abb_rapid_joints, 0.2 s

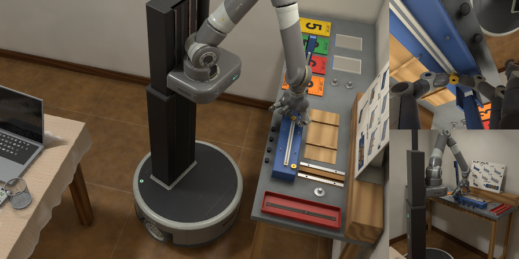R joints -57 31 -44 133 51 40 146, 435 161 71, 3 17 -99, -98 21 0, 16, tips 0 -21 157, 30 105 172, 0 18 159, -30 105 172. Torso joints 783. Base. Camera 921 -1196 1495, -40 54 -74, 79 61 2
MoveAbsJ [-56.7,30.9,-43.5,133.0,50.8,39.6,145.8], vmax, fine, tool0;
g_MoveTo 15.5;
Set_thumb [0.0,-21.0,157.5];
Set_index [30.3,105.1,171.6];
Set_middle [0.0,17.8,158.9];
Set_ring [-30.3,104.8,171.8];
Set_torso [782.9];
Set_base [0.0,0.0,0.0];

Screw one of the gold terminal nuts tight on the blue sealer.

MoveAbsJ [-53.6,30.7,-40.9,131.6,46.3,41.1,136.5], vmax, fine, tool0;
g_MoveTo 18.6;
Set_thumb [0.0,-23.0,157.5];
Set_index [30.3,106.3,170.7];
Set_middle [0.0,19.8,159.0];
Set_ring [-30.3,106.8,170.8];
